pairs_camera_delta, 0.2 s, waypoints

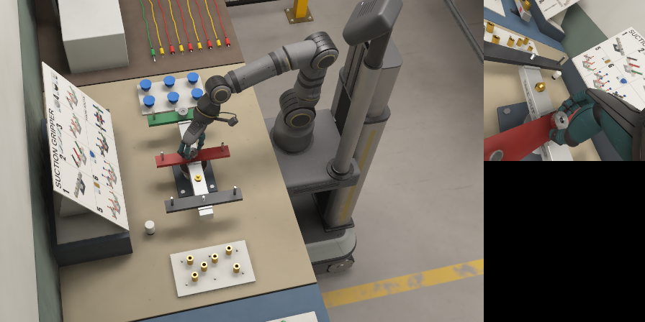R -143 -28 1898, -4 56 83, -73 55 -40, 31, tips 13 18 105, 20 62 105, 5 62 105. Base. Camera 2491, 5 -57 -82

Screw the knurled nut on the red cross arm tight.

position x=-2 y=+1 z=+0 rotation rx=+1.9 ry=-30.8 rz=-45.2 grip=+5 thumb thumb_x=-1 thumb_y=-3 thumb_z=+0 index index_x=+0 index_y=+2 index_z=+0 middle middle_x=+0 middle_y=+2 middle_z=+0 | base forward=+0 left=+0 turn_left=+0.0
